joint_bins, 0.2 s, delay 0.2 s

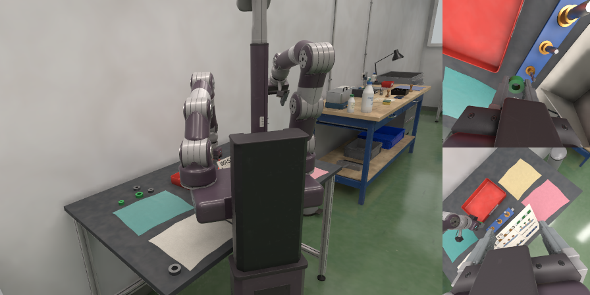R joints 0 -19 -12 134 1 44 -1, 350 -190 468, 54 0 -84, 0 -100 0, 94. L joints -16 35 15 102 -1 27 -20, 438 81 134, 0 1 -100, -61 -79 -1, 31. Torso joints 806. Base. Camera -941 287 761, 92 -17 -34, -20 -98 -4

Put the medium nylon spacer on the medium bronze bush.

128 128 128 128 128 128 128 255 112 139 124 113 125 135 143 68 128 128 128 128
